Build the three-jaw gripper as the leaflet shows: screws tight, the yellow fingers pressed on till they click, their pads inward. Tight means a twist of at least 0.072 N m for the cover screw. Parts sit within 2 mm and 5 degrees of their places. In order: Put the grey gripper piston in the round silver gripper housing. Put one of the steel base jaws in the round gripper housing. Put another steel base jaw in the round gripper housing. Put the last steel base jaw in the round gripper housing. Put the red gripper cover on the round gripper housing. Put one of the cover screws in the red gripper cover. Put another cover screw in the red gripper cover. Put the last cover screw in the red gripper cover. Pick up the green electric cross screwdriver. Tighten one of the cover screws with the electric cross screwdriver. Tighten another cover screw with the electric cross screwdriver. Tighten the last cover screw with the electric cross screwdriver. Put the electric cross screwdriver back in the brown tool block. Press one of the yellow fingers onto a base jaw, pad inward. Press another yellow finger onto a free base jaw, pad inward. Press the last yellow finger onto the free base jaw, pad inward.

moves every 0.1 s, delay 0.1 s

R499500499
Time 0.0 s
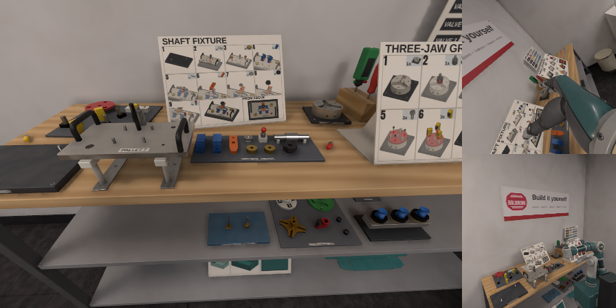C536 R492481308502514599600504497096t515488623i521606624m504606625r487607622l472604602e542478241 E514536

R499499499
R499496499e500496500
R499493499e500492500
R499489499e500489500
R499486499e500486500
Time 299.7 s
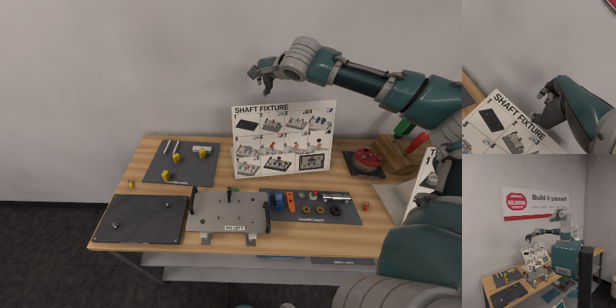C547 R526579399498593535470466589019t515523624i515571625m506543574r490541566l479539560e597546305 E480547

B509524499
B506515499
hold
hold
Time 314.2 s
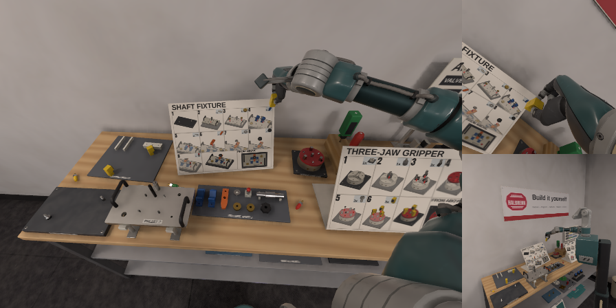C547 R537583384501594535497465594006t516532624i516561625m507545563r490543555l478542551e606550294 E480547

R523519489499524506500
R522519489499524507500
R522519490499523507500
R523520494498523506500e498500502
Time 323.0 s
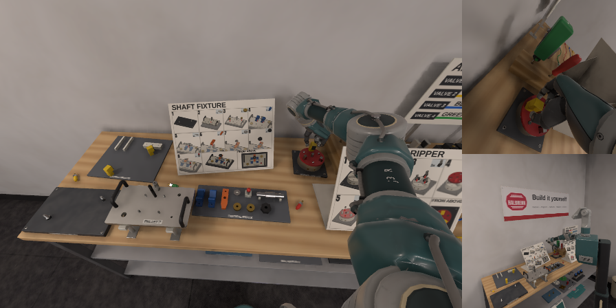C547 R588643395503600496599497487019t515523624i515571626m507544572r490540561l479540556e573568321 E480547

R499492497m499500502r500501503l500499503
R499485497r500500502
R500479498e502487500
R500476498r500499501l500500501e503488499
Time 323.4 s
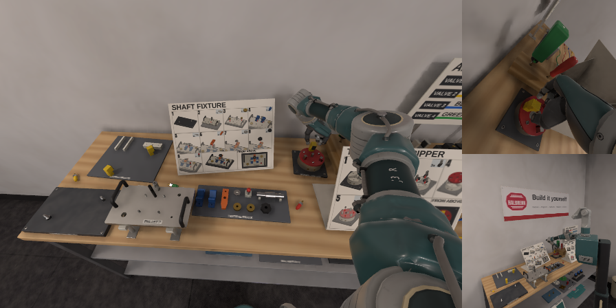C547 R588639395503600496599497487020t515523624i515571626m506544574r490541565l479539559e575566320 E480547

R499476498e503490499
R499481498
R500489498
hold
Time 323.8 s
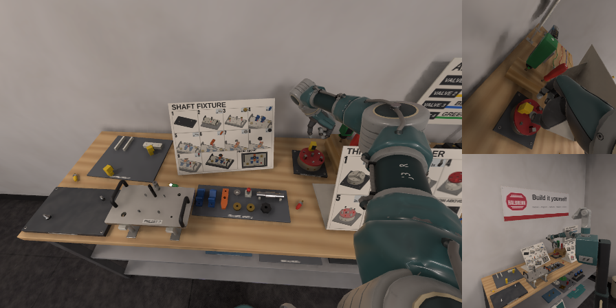C547 R588630395503600497599497487020t515523624i516571626m506544574r490540566l478539560e577561320 E480547

R499499498
hold
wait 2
R494493497502498499500t500497501i500503500
R487487497504495499500
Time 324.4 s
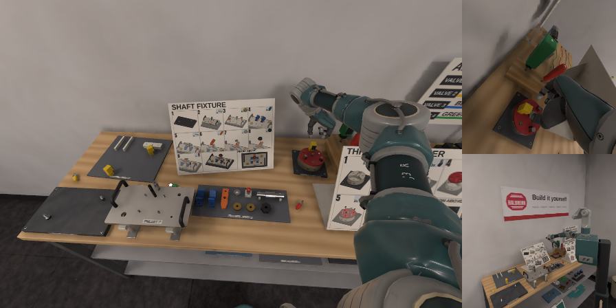C547 R588630395503600497599496488020t515523624i516571626m506544574r490540566l478539560e577561319 E480547

R482481497505492499500t500497500
R478478496506491499500i499501500
R472473497508489498500
R467469497510487498500
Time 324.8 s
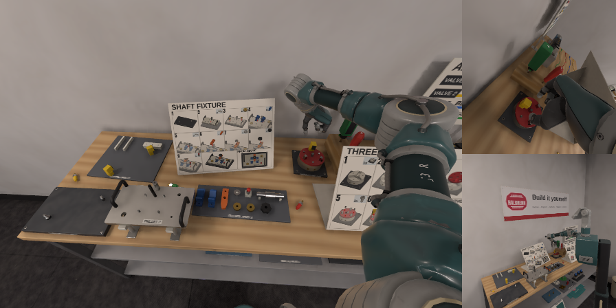C547 R580622394505600505600495499024t515519624i515574626m506544575r490540566l478539560e582557316 E480547

R465467496510485498500
R465466496510485498500e508488494
R465466496509485498500e504488497
R464467497508485498500e501487498
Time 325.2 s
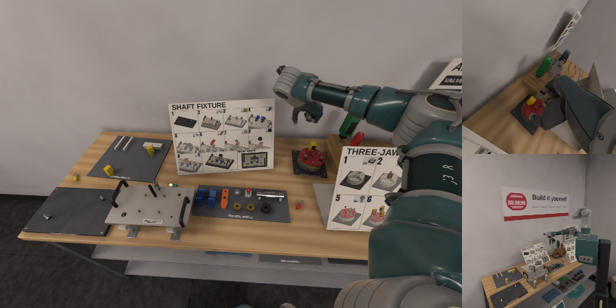C547 R566609394505598521598490519025t515519624i515574626m506544575r490540566l478539560e587552313 E480547

R465468497506485497500e500491499
R465466497504485497500e497491501
R465466497504485497500e497489501
R466467498504485497500e495489502
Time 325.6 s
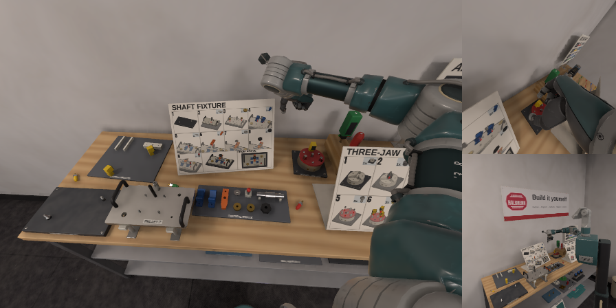C547 R551594394504595530591484539025t515519624i515574626m506544575r490540566l478539560e587547312 E480547

R468469498503486497500
R471472497503488498500
R477477498503490498500
R483483498502492498500
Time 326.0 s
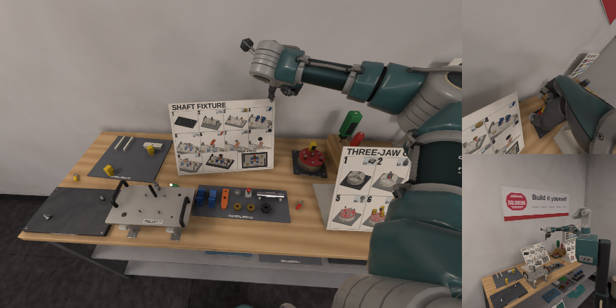C547 R538582394501594535581479555025t515519624i515574626m506544575r490540566l478539560e585543314 E480547

R490491498
R496497498
hold
hold
B501502500
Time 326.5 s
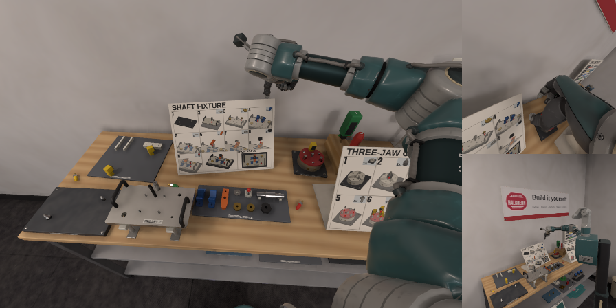C547 R535579394501593536578477559025t515519624i515574626m506544575r490540566l478539560e584541314 E480547

B504509500
B509520500
B514532500
B518542500
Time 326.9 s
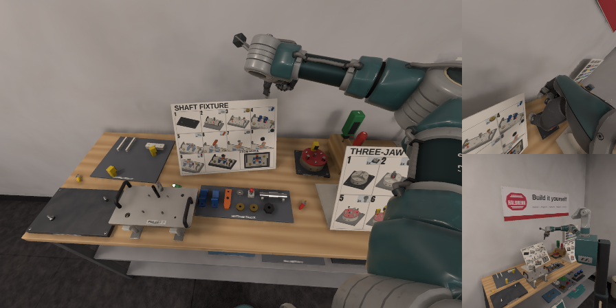C547 R534579394500593536578477559025t515519624i515574626m506544575r490540566l478539560e583541314 E480547

B522550500
B524556500
B526559500
B527561500
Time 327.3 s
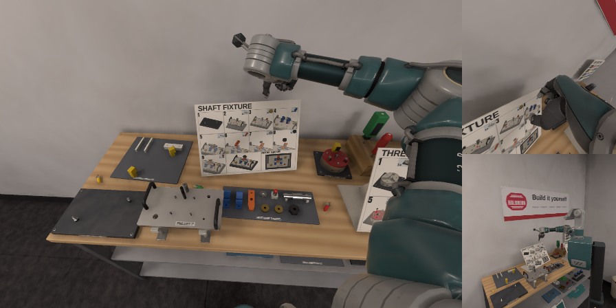C547 R534579394501593536578477559025t515519624i515574626m506544575r490540566l478539560e587541314 E480547

B527561500
B526559499
B524555499
B522549500
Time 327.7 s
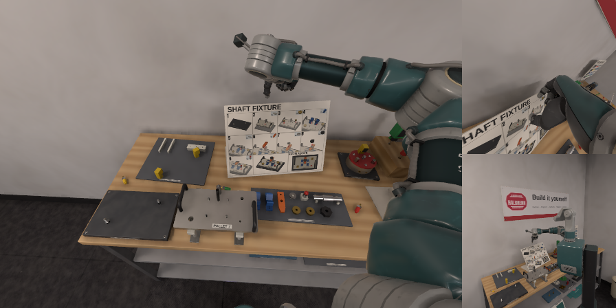C547 R535579394501593536578477559025t515519624i515574626m506544575r490540566l478539560e588541314 E480547

B518542500
B514533500
B510522500
B505511500
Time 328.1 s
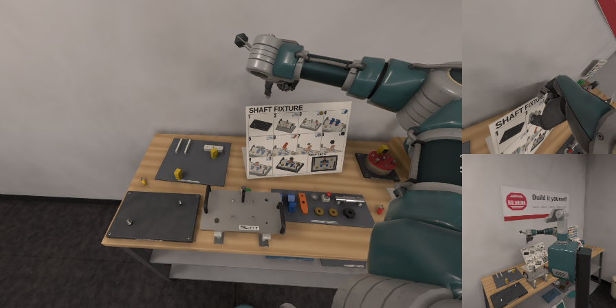C547 R536579394501593536578477559025t515519624i515574626m506544575r490540566l478539560e587541313 E480547

R501499499
hold
hold
hold
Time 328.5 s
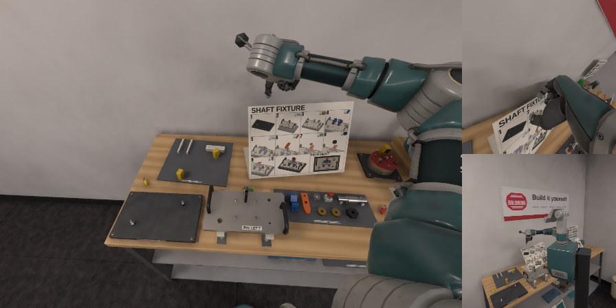C547 R536579394500593536578477559025t515519624i515574626m506544575r490540566l478539560e584542314 E480547

hold
hold
hold
hold
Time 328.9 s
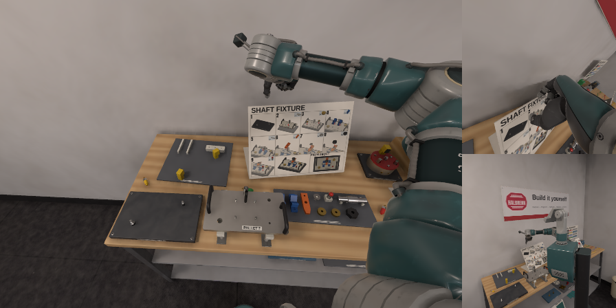C547 R535579394501593536578477559025t515519624i515574626m506544575r490540566l478539560e584541314 E480547

R493503495499500500500
R486508492499500501500
R479512489498500501500
R475514487497500501500
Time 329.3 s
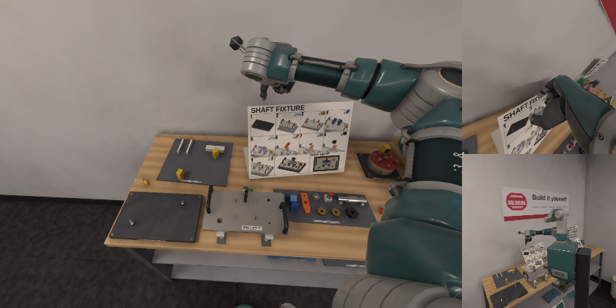C547 R530582392500594534578479559025t515519624i515574626m506544575r490540566l478539560e581542316 E480547

R469519484496500502500
R465523482496500502500e480504512
R462524481495500502500e476504513
R461524483495500502500e472507514
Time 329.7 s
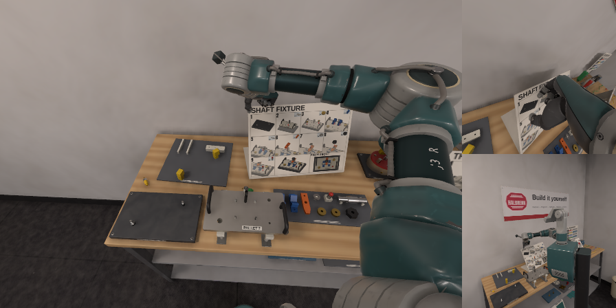C547 R518591386498595530578483560025t515519624i515574626m506544575r490540566l478539560e576544319 E480547

R460525492493500501500e467509515
R460526503492500500500e461508515
R461526513491500499500
R463525519491499498500
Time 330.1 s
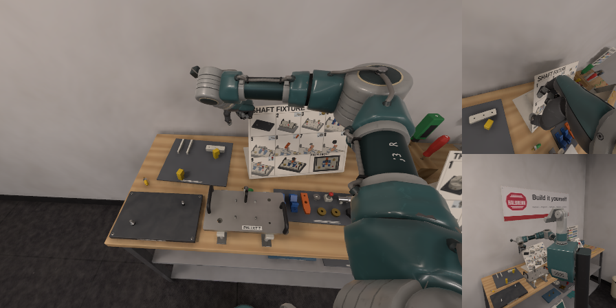C547 R502602384497598519579491561025t515519624i515574626m506544575r490540566l478539560e562546326 E480547

R463523522490499498500
R464525522491499499500
R469530518492499499500
R477537514494499498500
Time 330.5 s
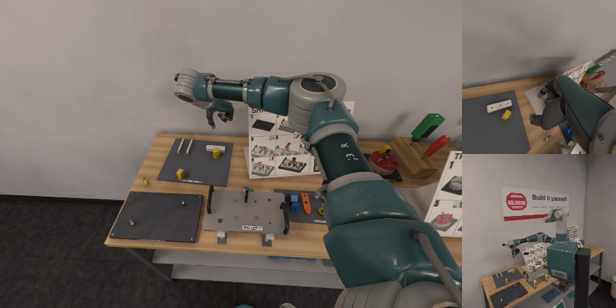C547 R487613393499600505578498563025t515519624i515574626m506544575r490540566l479539560e540552330 E480547

R487543508e467524498
R495546503500500500500
R500545500
R500542499
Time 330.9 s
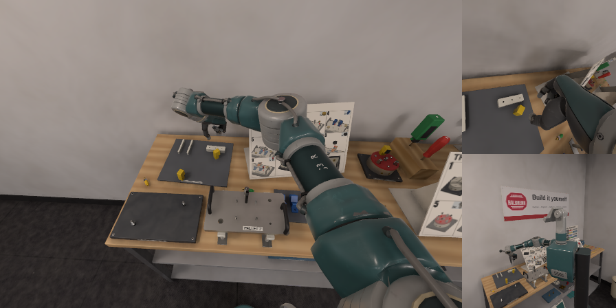C547 R482632396500600500578500563025t515519624i515574626m506544575r490540566l479539560e527562329 E480547

R499534498
R500526498
R500518498
R500513499
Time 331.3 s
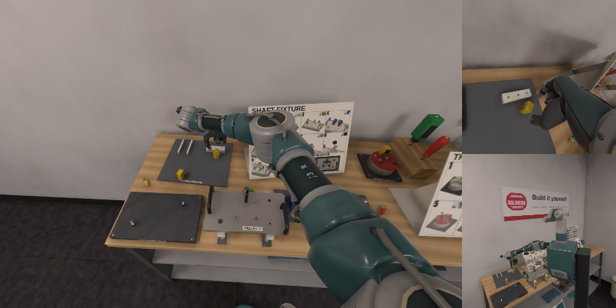C547 R482646396500600500578500563025t515519624i515574626m506544575r490540566l479539560e524572327 E480547

R500507499
hold
hold
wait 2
R499507498500501500500
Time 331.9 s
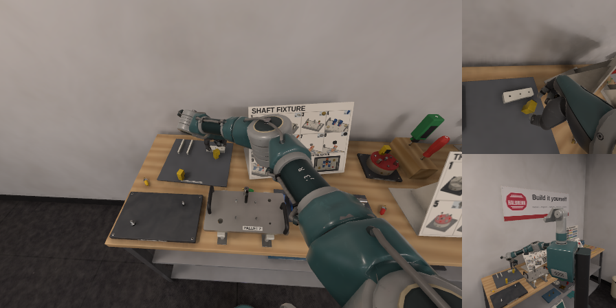C547 R482649396500600501578499563025t515519624i515574626m506544575r490540566l479539560e522574327 E480547

R500514498
R499515497500501500500
R500511498
R500508498500501500500
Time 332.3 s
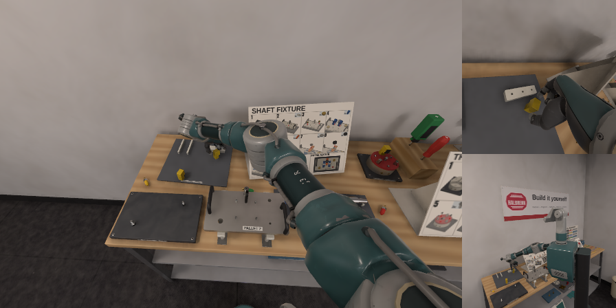C547 R482654396500600500579500562025t515519624i515574626m506544575r490540566l479539560e520577326 E480547

R500506498
hold
hold
hold
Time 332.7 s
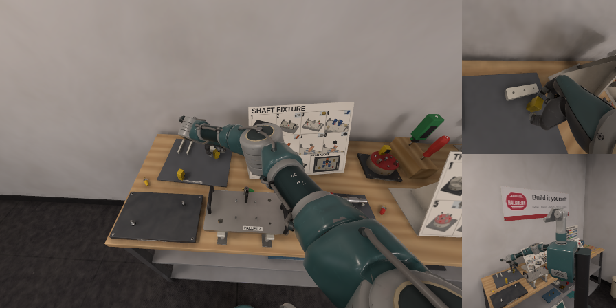C547 R482656396500600500579500561025t515519624i515574626m506544575r490540566l479539560e519579325 E480547

Rt500505500i500494500
hold
Ri500494500
Rt500504500i500494499
Rt500503500i500494499
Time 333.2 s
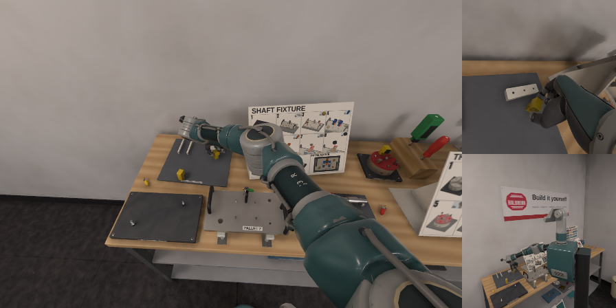C547 R482656396500600500579500561017t515524624i515569626m506544574r490540566l479539560e519579325 E480547

Rt500504500i500494500
Rt500499500i500499500
Rt500507498i501493498m500500499r500500499l500501499
Rt501515496i502486495m500500497r500500497l501501497
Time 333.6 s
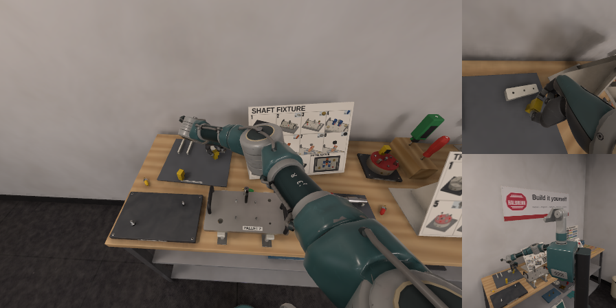C547 R482656396500600500579500561015t515525624i515566626m506544574r490540566l479539560e519579325 E480547

Rt502520494i503482494
R500498498m500500497r500500497
R500497498t502520494i503482494m500500497r500500497l500500498
R500494498t502519495m500500497l500500498
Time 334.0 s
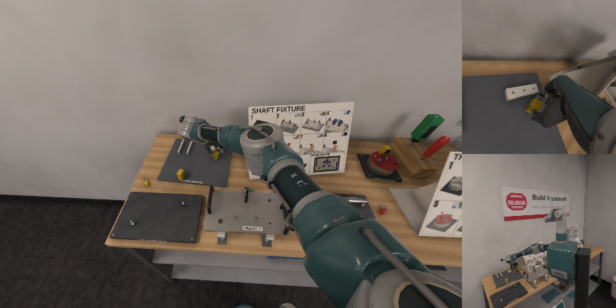C547 R482656396500600500579500561012t515527624i516564625m506544571r490540563l479540557e519579325 E480547

R500492498m500500497r500500497l500500498e498494503
R500488498m500500497r500500497l501501498
R499484498
R499481498m500500497r500501497l500501498
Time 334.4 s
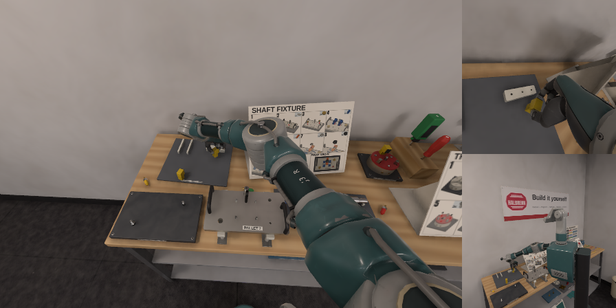C547 R482652396500600500579500561012t515527624i516564625m506544567r490540559l479540554e520575326 E480547

R500481498
R500483499m500500497l500500498
R500487498
R499491498m500501498r499501499l500501499
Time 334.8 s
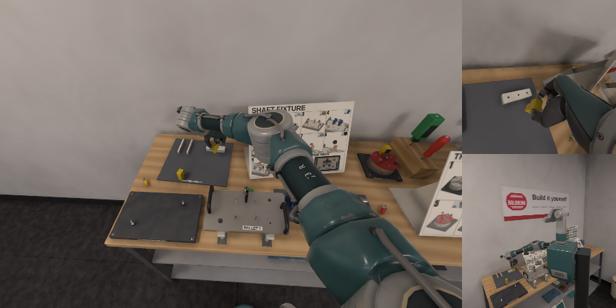C547 R482645396500600500579500561012t515527624i516564625m506544564r491541557l479541552e522571327 E480547

hold
hold
R500499498i502482494r500502499
hold
R500494498
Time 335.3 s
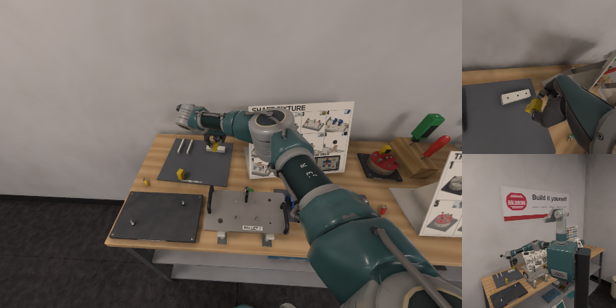C547 R482643396500600500579500561013t515527624i516564625m506545563r490542556l478542551e523570327 E480547

R500486499
R500477499
R500471498
R499463498
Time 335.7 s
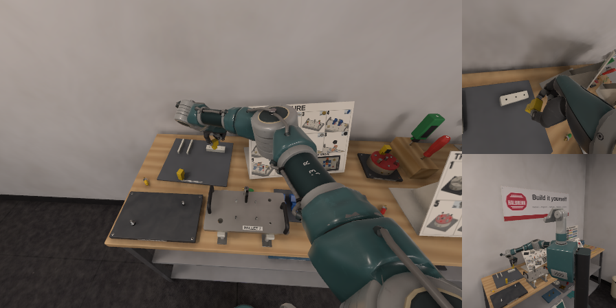C547 R482638396500600500579500561013t515527624i516565625m506545563r490543556l478542551e525568328 E480547

R499455498e503475503
R499449498
R499447498
R500447497
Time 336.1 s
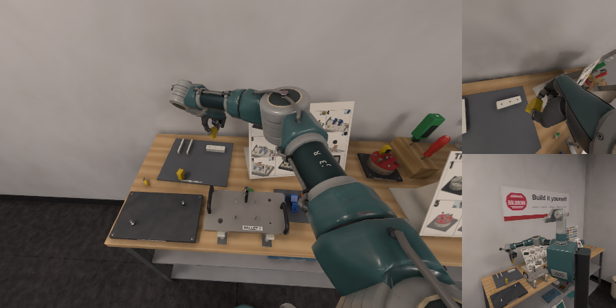C547 R482620396500600501579499561013t515527624i516565625m506545563r490543556l478542551e528558329 E480547

R502448497
R512456492503501500500e516476500
R527469485506502500500
R540482479509502501500
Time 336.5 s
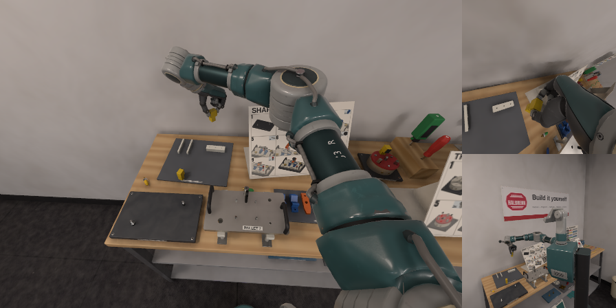C547 R484600395500600502579499561013t515527624i516565625m506545563r490543556l478542551e532547329 E480547

R545492477510502501500
R547499475511502501500
R546501475511502501500e557501486
R545500476510502501500e553501483
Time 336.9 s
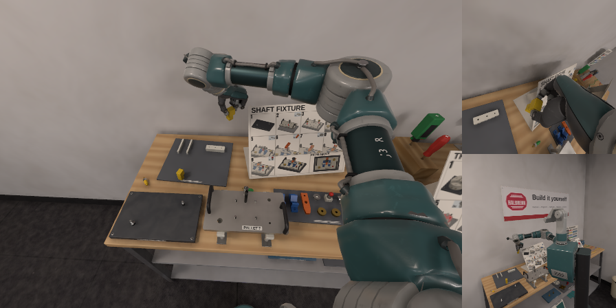C547 R504595386499598519581490558013t515527624i516565625m506545563r490543556l478542551e562544325 E480547

R545500477510502501500e550503480
R547501479508502500500t503519495e549506477
R549500482506503499500e546507475
R549499487503503499500e540504474
